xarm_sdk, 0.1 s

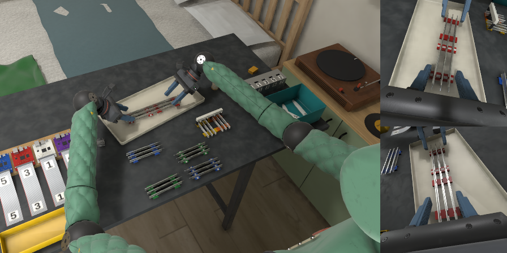R 982 -33 41, -9 74 -66, 99 12 0, 54. L 959 166 40, 9 -74 -67, -99 -12 0, 54. Camera 43 385 1058, 57 -32 -76, -41 -91 7
right.set_servo_cartesian([982.0, -32.6, 41.2, -179.8, -48.6, 96.6])
right.set_gripper_position(415)
left.set_servo_cartesian([959.0, 166.3, 39.8, -179.7, -48.0, -83.3])
left.set_gripper_position(415)

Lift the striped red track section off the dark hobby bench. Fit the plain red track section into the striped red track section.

right.set_servo_cartesian([979.0, -39.1, 73.1, -179.7, -48.6, 96.5])
left.set_servo_cartesian([954.8, 172.7, 73.7, -179.6, -48.0, -83.4])
